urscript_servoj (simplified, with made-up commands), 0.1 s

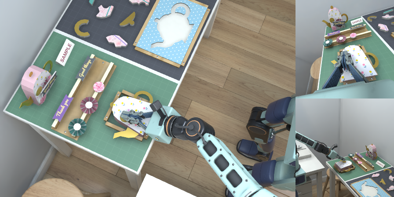R joints -84 87 -61 124 -13 -32 -82, 575 142 77, 80 -10 -59, -12 -99 0, 0. Torso joints 427. Camera 404 454 1251, 10 -31 -94, -95 -31 0
servoj([-1.4598, 1.5176, -1.0579, 2.1581, -0.2272, -0.5606, -1.4235])
rq_move(255)
set_torso([0.427])

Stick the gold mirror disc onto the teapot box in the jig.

servoj([-1.4554, 1.5268, -1.0544, 2.1486, -0.2218, -0.5596, -1.4221])
rq_move(253)
